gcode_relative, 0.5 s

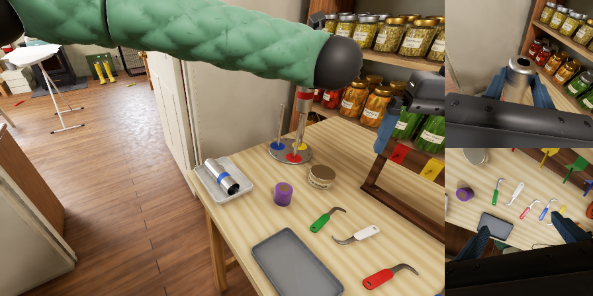R 769 -313 260, 0 0 -100, 0 -100 0, 110. L 1002 -118 315, 94 16 -30, 17 -99 2, 43. Camera 395 -117 481, 75 31 -58, 36 -93 -4

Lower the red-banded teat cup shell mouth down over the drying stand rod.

T1 G91 G1 X-0.1 Y0.3 Z0.2
T2 G91 G1 X9.4 Y-3.7 Z-1.5 A0.8 B-2.3 C-0.6 S31.0
